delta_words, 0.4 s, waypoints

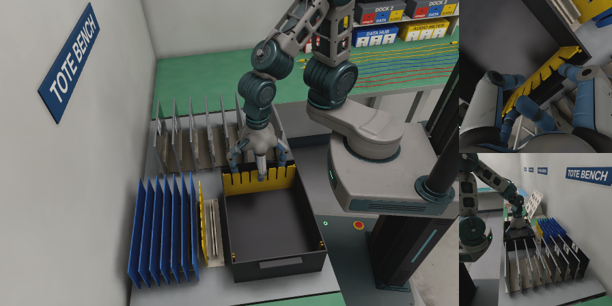R 38 686 628, 1 100 -4, -11 4 99, 0, tips 0 -40 158, 68 0 158, 0 -23 110, -68 0 158. Base. Camera 795, -5 70 71, 100 7 0

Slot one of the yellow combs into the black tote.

R left 8 up 30 near 7 tipaway 0t500501500i501500500m500500500r500500499 B500500499
